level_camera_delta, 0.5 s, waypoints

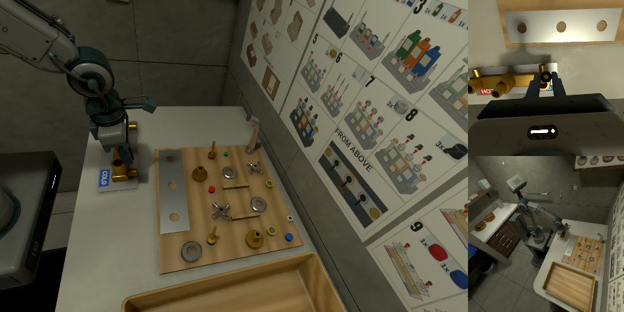R -185 453 407, 14 99 5, 30 1 -95, 23. Base. Camera 1432, 13 70 70, 98 -19 0

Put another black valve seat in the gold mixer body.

R467500502500501501497 B500500500
